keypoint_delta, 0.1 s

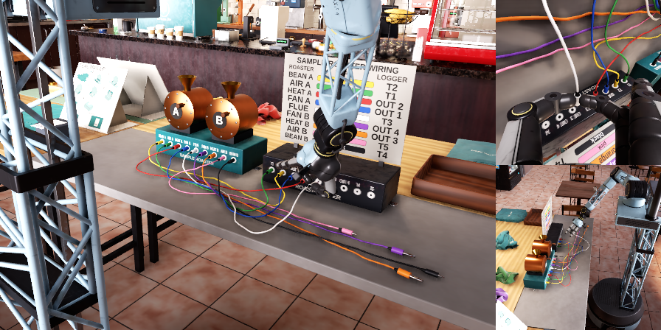R 195 497 1145, -5 81 59, -63 -48 60, 4, tips 0 -16 159, 30 105 172, 0 11 161, -30 94 176. Base. Camera 586, 1 36 93, 100 -3 0

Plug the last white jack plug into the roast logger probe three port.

R519528545468491509471493499t500515490i500503498m500477485 B500500500
